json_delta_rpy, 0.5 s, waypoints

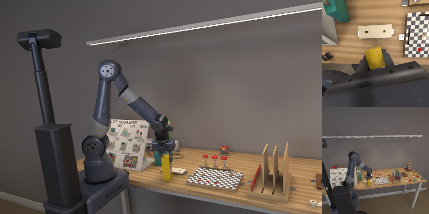R 275 -262 111, 29 9 -95, 25 -97 -1, 40. Base. Camera -826 -892 618, 85 49 -18, 48 -87 -10

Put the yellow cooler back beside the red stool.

{"arm": {"position": {"x": 5.5, "y": -0.6, "z": 16.1}, "rotation": {"roll": 0.0, "pitch": 0.0, "yaw": -0.1}, "grip": 0.34}}
